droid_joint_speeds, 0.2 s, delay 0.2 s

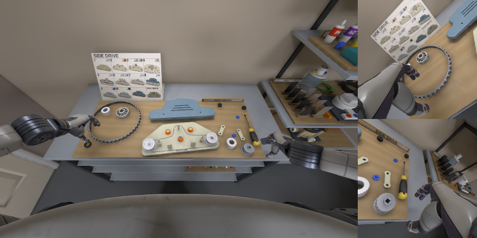R joints 11 93 -56 131 13 -56 100, 368 -423 100, 1 -5 -100, 91 -42 3, 63, tips 15 8 124, 24 86 125, 6 86 125, -10 40 66, -22 39 60. L joints 79 94 -106 124 48 -37 44, 424 400 150, 1 0 -100, -100 10 -1, 72, tips 15 -4 124, 24 -90 126, 7 -90 126, -10 -40 66, -21 -39 59. Torso joints 755. Base. Head 0 54. Camera 123 0 676, 58 0 -81, 0 -100 0

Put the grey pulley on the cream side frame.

[0.68, -0.19, -0.61, 0.00, 0.03, 0.01, -0.24, 0.34, 0.000, 0.000, 0.000, 0.000, 0.000, 0.000, 0.000, 0.000, 0.000, 0.000, 0.000, 0.000, 0.000, 0.000, 0.000, 0.00, 0.00, -0.01, 0.00, -0.02, 0.01, 0.02, 0.25, 0.000, 0.000, 0.000, 0.000, 0.000, 0.000, 0.000, 0.000, 0.000, 0.000, 0.000, 0.000, 0.000, 0.000, 0.000, 0.004, 0.000, 0.000, 0.00, 0.00, 0.00]
